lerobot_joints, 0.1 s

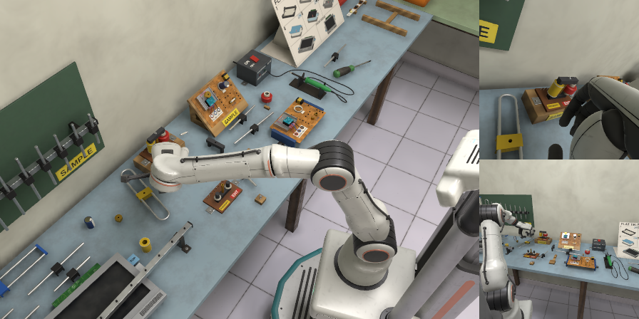R joints -11 22 84 -70 78 76, 730 -22 95, 15 -9 -99, 37 -92 13, 19, tips 24 38 154, 24 95 157, 9 61 105, -14 57 94, -30 56 84. Torso joints 270. Base. Camera 248 737 1257, 18 -60 -78, -96 -29 1
{"j1.pos": -11.4, "j2.pos": 22.2, "j3.pos": 84.3, "j4.pos": -69.8, "j5.pos": 78.4, "j6.pos": 76.4, "grip.pos": 14, "thumb_x.pos": 24.2, "thumb_y.pos": 37.8, "thumb_z.pos": 154.3, "index_x.pos": 23.9, "index_y.pos": 95.2, "index_z.pos": 156.8, "middle_x.pos": 8.9, "middle_y.pos": 61.4, "middle_z.pos": 105.0, "ring_x.pos": -13.9, "ring_y.pos": 57.0, "ring_z.pos": 93.9, "little_x.pos": -30.3, "little_y.pos": 55.7, "little_z.pos": 84.2, "t1.pos": 269.7, "forward.pos": 0.0, "left.pos": 0.0, "turn_left.pos": 0.0}

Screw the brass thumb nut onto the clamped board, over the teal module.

{"j1.pos": -13.3, "j2.pos": 28.5, "j3.pos": 75.7, "j4.pos": -66.2, "j5.pos": 78.6, "j6.pos": 68.4, "grip.pos": 14, "thumb_x.pos": 24.2, "thumb_y.pos": 37.3, "thumb_z.pos": 154.3, "index_x.pos": 23.7, "index_y.pos": 95.0, "index_z.pos": 156.7, "middle_x.pos": 8.9, "middle_y.pos": 61.6, "middle_z.pos": 104.7, "ring_x.pos": -14.0, "ring_y.pos": 57.0, "ring_z.pos": 93.1, "little_x.pos": -30.3, "little_y.pos": 56.2, "little_z.pos": 83.7, "t1.pos": 269.7, "forward.pos": -0.1, "left.pos": -0.1, "turn_left.pos": 0.0}
